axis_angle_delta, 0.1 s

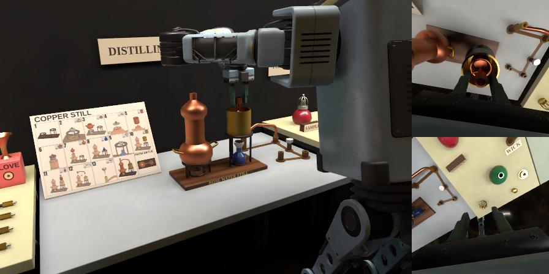R 483 -203 1127, 0 0 -100, 0 -100 0, 50. L 414 303 1015, 0 -1 -100, 33 -94 1, 42. Base. Camera -722 577 1257, 94 -12 -31, -14 -99 -4

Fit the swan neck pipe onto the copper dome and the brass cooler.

right position: 0.0 0.0 0.0
left position: 0.0 0.0 0.4; rotation: -0.91 0.40 -0.10 0.1; gripper: 4.3
base: 0.0 0.0 0.0
